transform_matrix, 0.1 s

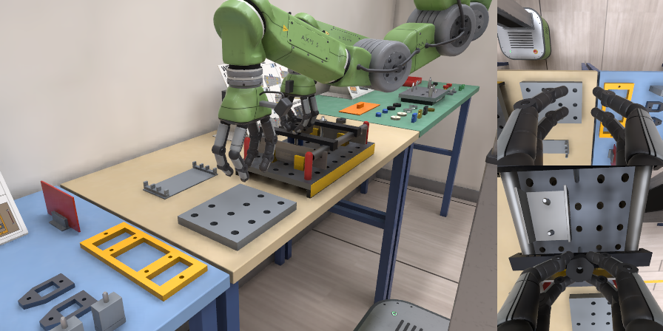R 402 182 1000, 0 0 -100, -100 2 0, 17, tips 20 -16 146, 18 17 146, -18 14 146, -18 -13 146. L 254 588 1046, 0 0 -100, 1 100 0, 36, tips 18 26 146, 18 -26 146, -18 -26 146, -18 26 146. Base. Camera -172 1105 1322, 58 -72 -38, -78 -63 -1
right matrix: -0.015 -1.000 0.002 0.402 -1.000 0.015 0.002 0.182 -0.002 -0.002 -1.000 1.000; gripper: 0.017; thumb: 0.020 -0.016 0.146; index: 0.018 0.017 0.146; middle: -0.018 0.014 0.146; ring: -0.018 -0.013 0.146
left matrix: -1.000 0.015 0.000 0.254 0.015 1.000 -0.003 0.588 0.000 -0.003 -1.000 1.046; gripper: 0.036; thumb: 0.018 0.026 0.146; index: 0.018 -0.026 0.146; middle: -0.018 -0.026 0.146; ring: -0.018 0.026 0.146
base: 0.000 0.000 0.000

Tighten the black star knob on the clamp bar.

right matrix: -0.445 -0.896 0.001 0.402 -0.896 0.445 0.000 0.179 0.000 -0.001 -1.000 1.001; gripper: 0.003; thumb: 0.018 0.009 0.134; index: 0.018 -0.018 0.128; middle: -0.018 -0.017 0.128; ring: -0.018 0.019 0.128
left matrix: -1.000 0.015 0.001 0.254 0.015 1.000 -0.001 0.587 -0.001 -0.001 -1.000 1.047; thumb: 0.018 0.025 0.146; middle: -0.018 -0.025 0.146; ring: -0.018 0.025 0.146
